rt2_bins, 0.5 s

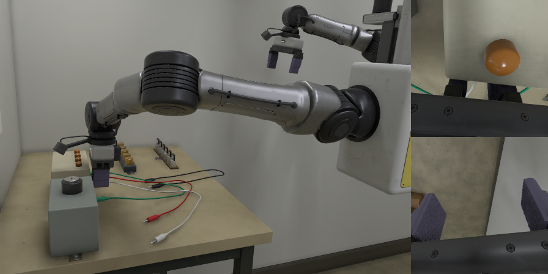R 504 59 357, 7 12 -99, 96 27 10, 94. L 323 705 57, 0 5 -100, 100 0 0, 25. Base. Camera -586 781 405, 90 -36 -24, -36 -93 5

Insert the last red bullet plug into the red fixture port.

0 128 128 128 128 128 128 0 117 111 145 128 128 137 188 128 128 128
